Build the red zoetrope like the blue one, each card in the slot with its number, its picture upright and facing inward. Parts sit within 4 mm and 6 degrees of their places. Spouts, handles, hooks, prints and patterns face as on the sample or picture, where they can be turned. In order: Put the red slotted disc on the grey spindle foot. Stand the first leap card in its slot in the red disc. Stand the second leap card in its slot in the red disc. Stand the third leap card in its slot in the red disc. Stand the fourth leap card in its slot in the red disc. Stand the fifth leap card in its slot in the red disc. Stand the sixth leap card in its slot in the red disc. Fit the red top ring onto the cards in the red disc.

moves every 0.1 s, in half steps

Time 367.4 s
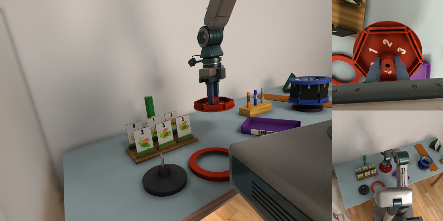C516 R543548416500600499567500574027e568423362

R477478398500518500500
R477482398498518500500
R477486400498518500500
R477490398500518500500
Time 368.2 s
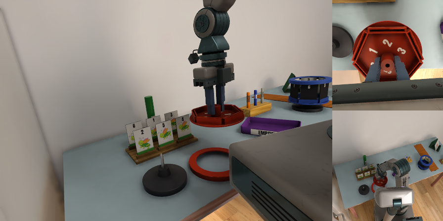C516 R534545372501600500584499554027e565411336

R485538437498510500500
R492536465500506500500
R497524486
R500510496
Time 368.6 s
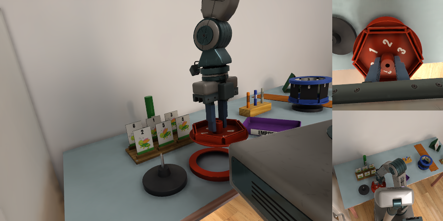C516 R532552363501600500587499549027e560413337

hold
hold
hold
R498484500
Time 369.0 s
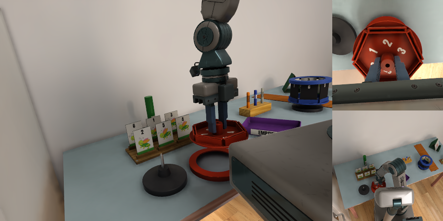C516 R532552363501600500587499549027e559413338

R490470499
R469458493
R446454488
R424466482
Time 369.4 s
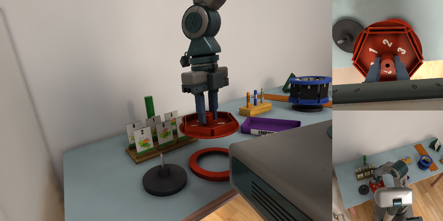C516 R526545362501600500587499549027e562411332

R409482477
R401502478
R403514478
R409528477
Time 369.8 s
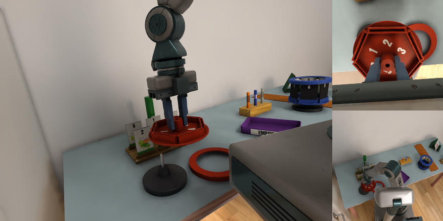C516 R503545356501600500587499549027e552414333

R419540480
R446548488
R473546495
R492534499
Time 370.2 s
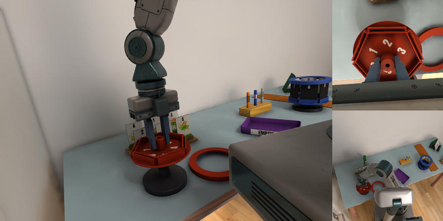C516 R493555354501600500587499549027e539422336

R500522500
R502516500
R502514502
R500508502
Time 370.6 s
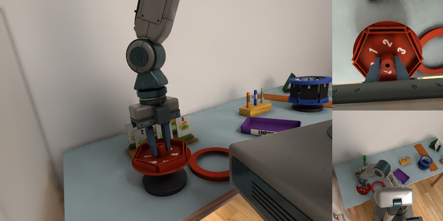C516 R493559353501600500587499549027e535424337

R500500502500500500500
hold
hold
R498508502
R498518502
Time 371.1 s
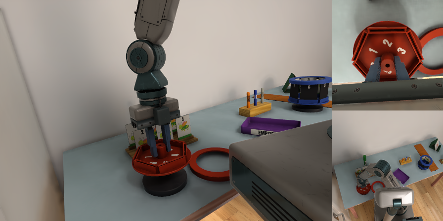C516 R493559353501600499587499549027e535425338

R500526502
R498528502
R498524502
R498516502
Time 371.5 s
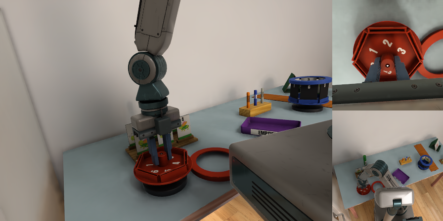C516 R494565353501600499587499549027e531428339

R498508502
hold
hold
R498504502500500500514
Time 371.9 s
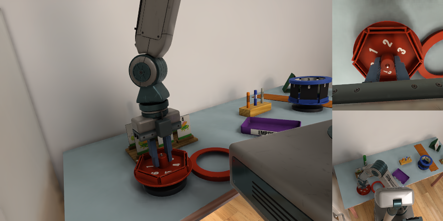C516 R494567353501600500587499549027e530429339

hold
hold
hold
R502492498
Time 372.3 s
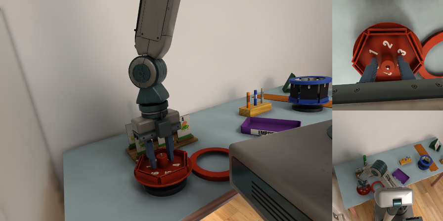C516 R493567354501600500587499549041e530429340

R502478498
R500460504500498500500
R499442512500492500500
R497434532500476500500
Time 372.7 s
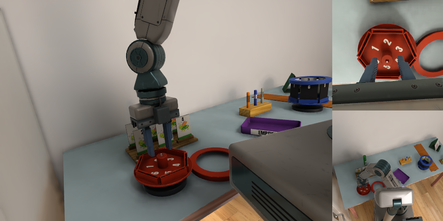C516 R493557356501600500585499553041e535425338

R494438561500454500500
R491450583500438498500
R490462596500430498500
R490472598500426500500
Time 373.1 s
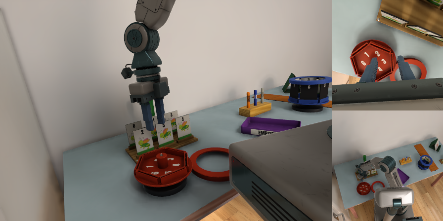C516 R491547373501600500552499586041e544423346

R490478600500424500500
R489484602500424500500
R489490602500424500500
R489496602500422500500
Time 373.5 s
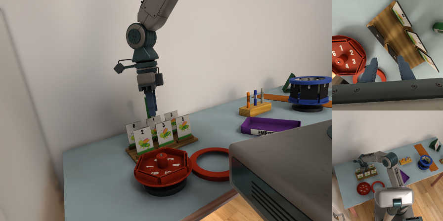C516 R488544392501600500505500600041e547429360

R489504602500422500500
R489522590500432500500
R493544569500448500500
R496558543502466500500
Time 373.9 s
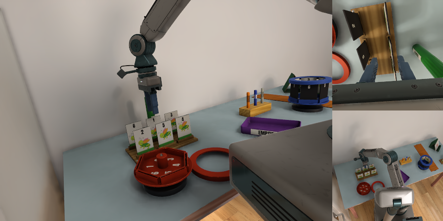C516 R486551412502600499454501589041e548440374

R498566518
R498560504
R500548498500500500500
R500530498
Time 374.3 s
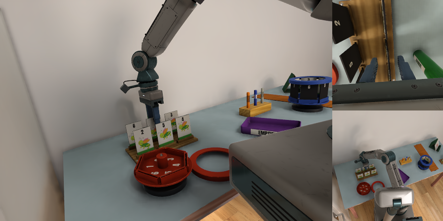C516 R486562413502600500451501587041e545448378

hold
hold
hold
hold
R500500500500500500460
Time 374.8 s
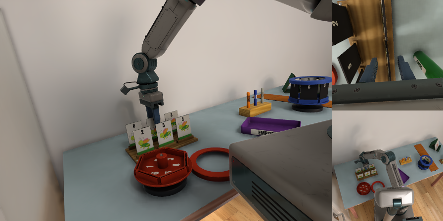C516 R486563414502600500451501587041e544448379

hold
hold
hold
R502498500
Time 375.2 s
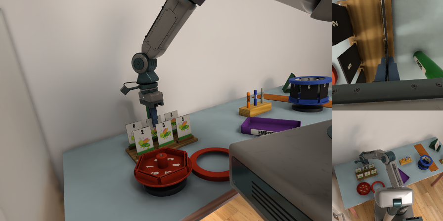C516 R486563414502600500451501587003e544449379

R502486500
R500468498
R499440492500498500500
R498420484500494500500
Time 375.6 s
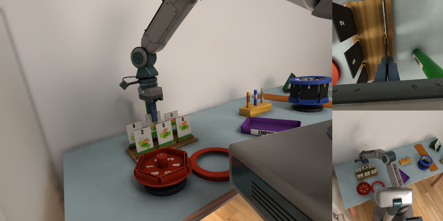C516 R486556413501600500451501587003e546445377

R496412466500484500500
R493416448500474500500
R490430429500466500500
R489446415498460500500
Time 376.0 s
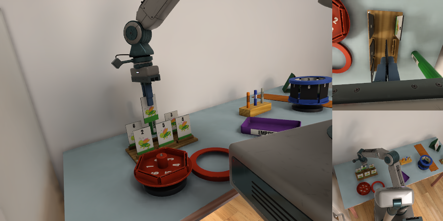C516 R485540405501600501439500579003e551433368

R486468405498454500500
R485484399500450498500
R485496395500450498500
R485500397500450500500
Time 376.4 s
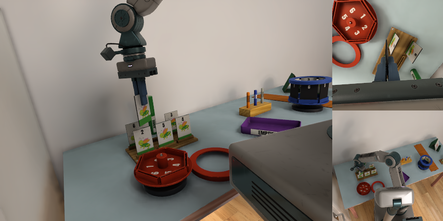C516 R482534381501600501413501549003e552427360

R485510399498452500500
R486522403498454500500
R487540413500458500500
R491552431500466500500
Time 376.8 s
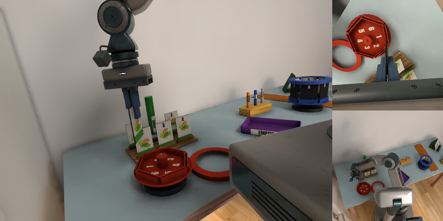C516 R479539361501600501401501517003e548426356

R496550460500480500500
R499538486
R500520496
hold
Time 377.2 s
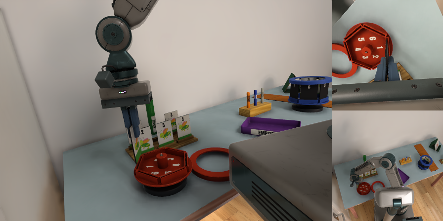C516 R478547355501600501400501508003e543429357

hold
hold
hold
R500506502
R498514502498498500500
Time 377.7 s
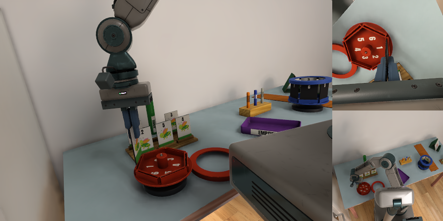C516 R478548355501600501400501508003e543429357

R498518500
R500518500
R502516500
R500516500
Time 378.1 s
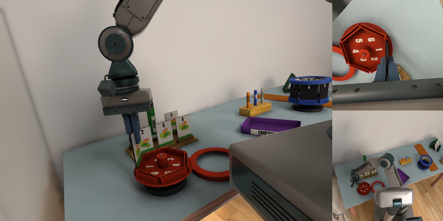C516 R478551355501600500400501508003e542431359

R500516500
R500514500
R500508500
hold
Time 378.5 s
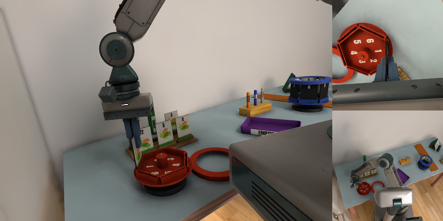C516 R478554355501600500400501508003e540433359

hold
R500500500500500502527
hold
hold
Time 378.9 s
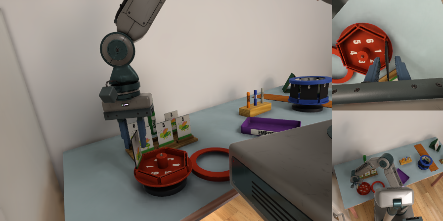C516 R478554355500600500400500508030e540433359

hold
R502498500
R502486500
R500470500
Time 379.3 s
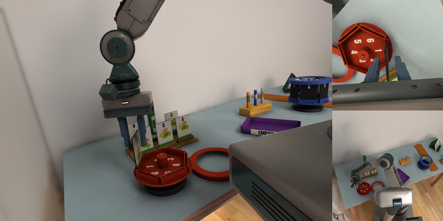C516 R478552355500600500400500507030e541432359

R500446502500502500500
R501432508500508498500
R501438528500524498500
R501458548500544500500
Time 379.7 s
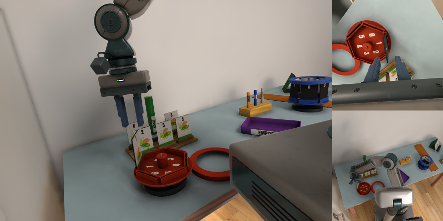C516 R478540359501600500402501520030e547427356

R501484570500564500500
R503504584500576500500
R501524588500580500500
R503536586500576500500
